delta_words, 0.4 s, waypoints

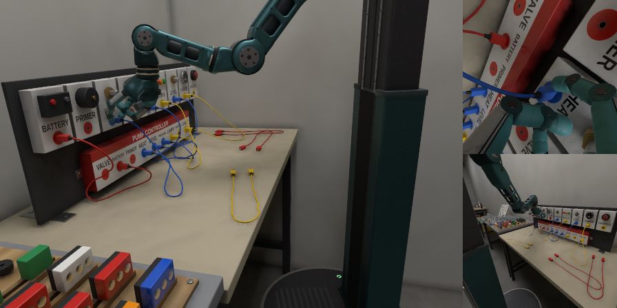R -324 170 917, -68 71 21, -68 -71 20, 35, tips 0 27 114, 22 13 152, -22 13 152. Base. Camera 372, -1 30 95, 100 5 0

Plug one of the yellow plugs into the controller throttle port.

R right 3 up 1 near 1 tipaway 0 close 2t500500499i499499500m501499500 B500500500
